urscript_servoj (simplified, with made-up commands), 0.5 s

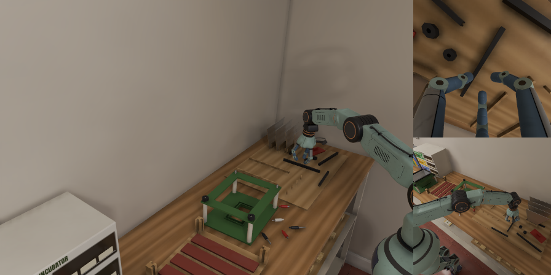R joints 39 71 36 4 63 -130, 560 -459 886, 9 -5 -99, 1 100 -5, 38, tips 0 -27 147, 23 13 146, -23 14 147. Torso joints 311. Base. Camera 64 1073 1739, 53 -73 -44, -80 -60 2
servoj([0.6821, 1.2342, 0.6285, 0.0784, 1.1078, -2.2702])
rq_move(187)
set_thumb([0.000, -0.027, 0.147])
set_index([0.023, 0.013, 0.146])
set_middle([-0.023, 0.014, 0.147])
set_torso([0.311])
set_base([0.000, 0.000, 0.0000])

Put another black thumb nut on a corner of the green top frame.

servoj([0.6809, 1.2277, 0.6403, 0.0778, 1.1020, -2.2690])
rq_move(186)
set_thumb([0.000, -0.028, 0.146])
set_base([0.000, -0.067, 0.0018])
